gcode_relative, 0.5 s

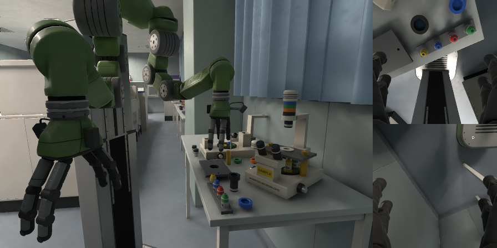R 233 -449 1005, 0 0 -100, 0 100 0, 126, tips 18 -74 147, 18 74 147, -18 74 147, -18 -74 147. L 389 16 1007, 0 0 -100, 0 -100 0, 126, tips 18 74 147, 18 -74 147, -18 -74 147, -18 74 147. Base. Camera 526 -677 1195, -36 92 -17, 93 36 -2

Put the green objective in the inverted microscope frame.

T1 G91 G1 X-0.7 Y1.8 Z1.0
T2 G91 G1 X-0.7 Y1.9 Z0.2
M100 (base) 9.9 -17.2 -1.3
